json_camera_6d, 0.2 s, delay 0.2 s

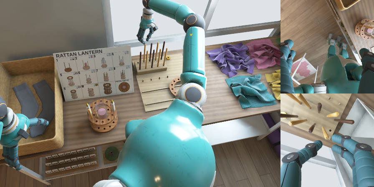R 29 -316 1278, -7 65 76, -76 46 -46, 18, tips 0 -18 146, 12 17 147, -12 17 147. L -341 154 672, -3 52 86, 39 -78 49, 126, tips 0 75 145, 12 -74 147, -12 -74 147. Base. Camera 1162, 4 -52 -85
{"right": {"position": [0.029, -0.316, 1.278], "rotation": [0.649, 0.610, -0.455, -0.758, 0.459, -0.464], "gripper": 0.018, "thumb": [0.000, -0.018, 0.146], "index": [0.012, 0.017, 0.147], "middle": [-0.012, 0.017, 0.147]}, "left": {"position": [-0.341, 0.154, 0.672], "rotation": [-0.919, -0.352, 0.176, 0.392, -0.782, 0.485], "gripper": 0.126, "thumb": [0.000, 0.075, 0.145], "index": [0.012, -0.074, 0.147], "middle": [-0.012, -0.074, 0.147]}, "base": [0.000, 0.000, 0.000]}

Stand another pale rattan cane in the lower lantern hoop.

{"right": {"position": [0.029, -0.314, 1.281], "rotation": [0.648, 0.612, -0.454, -0.758, 0.459, -0.463], "gripper": 0.018, "thumb": [0.000, -0.019, 0.146], "index": [0.012, 0.017, 0.147], "middle": [-0.012, 0.017, 0.147]}, "left": {"position": [-0.341, 0.154, 0.672], "rotation": [-0.919, -0.352, 0.177, 0.392, -0.781, 0.485], "gripper": 0.126, "thumb": [0.000, 0.075, 0.145], "index": [0.012, -0.074, 0.147], "middle": [-0.012, -0.074, 0.147]}, "base": [0.000, 0.000, 0.000]}
